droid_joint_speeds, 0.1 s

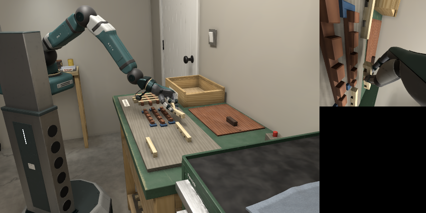R joints 87 51 94 -28 -67, 70 -715 66, -52 -63 -58, 77 -64 0, 0, tips 15 35 125, 16 59 126, 6 40 64. Torso joints 662. Base. Camera -938 -1113 465, 85 40 -34, 41 -91 -4

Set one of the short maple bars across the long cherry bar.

[0.00, 0.00, 0.00, 0.00, 0.00, 1.00, 0.000, 0.000, 0.000, 0.000, 0.000, 0.000, 0.000, 0.000, 0.000, 0.000, -0.074, 0.000, 0.09]
